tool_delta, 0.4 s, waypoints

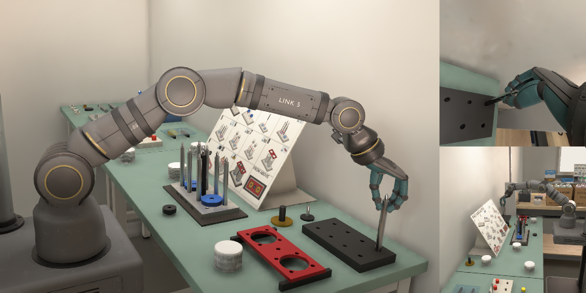R 350 365 829, 0 100 -1, 100 0 -5, 6, tips 13 29 105, 21 49 105, 5 47 105. Base. Camera 1340, 1 29 96, 100 -3 0

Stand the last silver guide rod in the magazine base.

R502495467500500501494t500505498i499498499m500497499 B500500500
